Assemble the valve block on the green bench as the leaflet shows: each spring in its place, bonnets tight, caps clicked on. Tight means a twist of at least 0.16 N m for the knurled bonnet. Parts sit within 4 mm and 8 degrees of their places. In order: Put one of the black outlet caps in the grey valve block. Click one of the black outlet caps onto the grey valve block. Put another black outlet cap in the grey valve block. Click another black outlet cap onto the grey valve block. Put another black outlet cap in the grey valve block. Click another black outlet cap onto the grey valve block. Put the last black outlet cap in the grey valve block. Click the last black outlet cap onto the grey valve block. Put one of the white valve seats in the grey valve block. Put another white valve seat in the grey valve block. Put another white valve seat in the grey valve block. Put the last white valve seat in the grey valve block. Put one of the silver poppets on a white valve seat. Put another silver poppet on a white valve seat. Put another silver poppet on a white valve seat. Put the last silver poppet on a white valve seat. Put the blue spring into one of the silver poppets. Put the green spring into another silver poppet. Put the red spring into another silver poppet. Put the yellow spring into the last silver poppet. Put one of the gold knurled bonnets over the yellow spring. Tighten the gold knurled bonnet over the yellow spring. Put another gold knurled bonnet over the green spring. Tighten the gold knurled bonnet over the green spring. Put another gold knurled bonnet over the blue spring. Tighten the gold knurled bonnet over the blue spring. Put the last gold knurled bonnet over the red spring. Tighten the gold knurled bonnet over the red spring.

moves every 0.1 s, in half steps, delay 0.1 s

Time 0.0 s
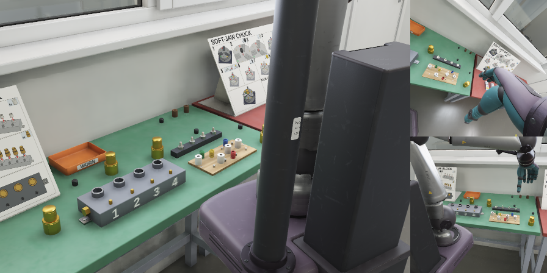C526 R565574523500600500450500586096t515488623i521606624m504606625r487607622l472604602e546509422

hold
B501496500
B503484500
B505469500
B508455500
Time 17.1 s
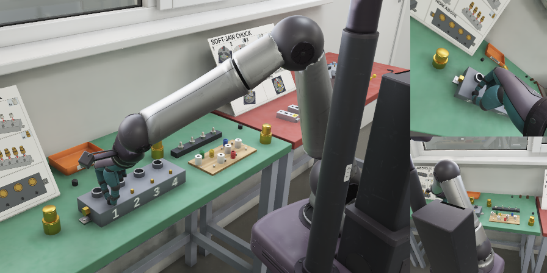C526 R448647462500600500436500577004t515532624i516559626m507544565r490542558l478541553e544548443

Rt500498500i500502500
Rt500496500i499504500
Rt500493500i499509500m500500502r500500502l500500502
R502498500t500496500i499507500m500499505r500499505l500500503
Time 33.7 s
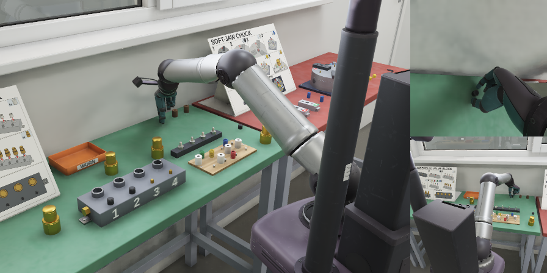C526 R467657600500600500477500597014t515526624i515568626m506543574r490540566l479539559e523580503

hold
Rt500505500i500493500
hold
Rt500505500i501493500
Rt500505500i501493500
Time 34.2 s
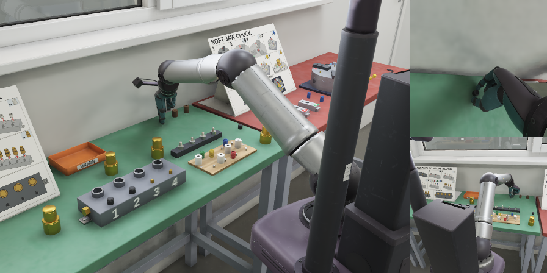C526 R467657600500600500477500597008t515530624i515563626m506543574r490540566l479539559e523580503

Ri501493500
Rt500503499i500495498
Rt501507498i501492497m500500498r500501498l500501498
R502500500i501494497m500500497r500500497l501500497
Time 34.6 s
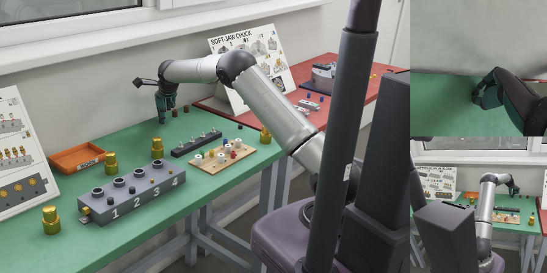C526 R467657600500600500477500597005t515531625i516559627m506543574r490540566l479539559e523580503

R502498500t501510498i501492498m500500497r500500497l501500497
R502492500t501509498m500500497r500500497l501500498
R502484498m500500497r500500497l500500498
R502464496
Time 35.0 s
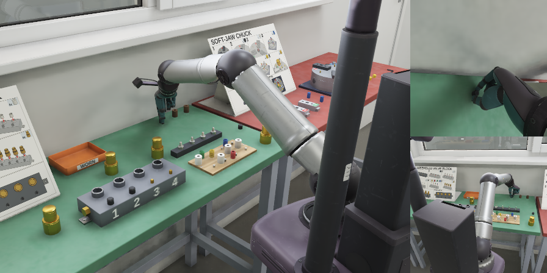C526 R467657600500600500477500597004t515532625i516559626m506543571r490540562l479539556e523580503

R502446486m500500497r500501498l500501498
R502434458
R504434426
R504442396500498500500m500501498r499501499l500501499
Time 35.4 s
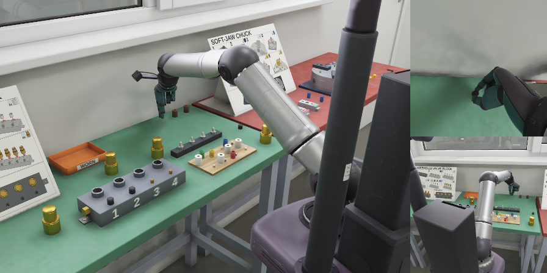C526 R467650598500600500477500597004t515532625i516559626m506544567r491541560l479540554e525576500

R506452382500496500500
R506464374
R508472372500496500500
R506478370498496500500
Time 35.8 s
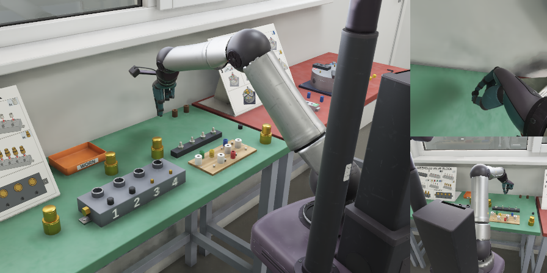C526 R467641579500600501475499597004t515532625i516559626m506545565r490542559l478541553e528563485

R506480370498494500500
R506484368498494498500
R508488368500494498500
R506490368500494498500
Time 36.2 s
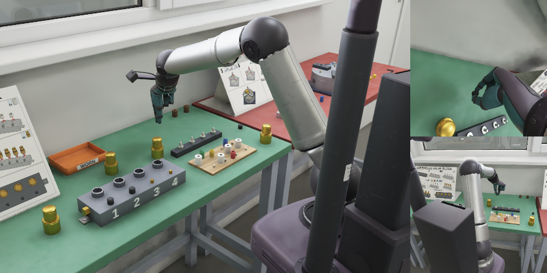C526 R468638557500600500472500596004t515532625i516559626m506545565r490542559l478541553e535554470

R506492368500494500500
R506494368498494500500
R506496368498494500500
R506498368
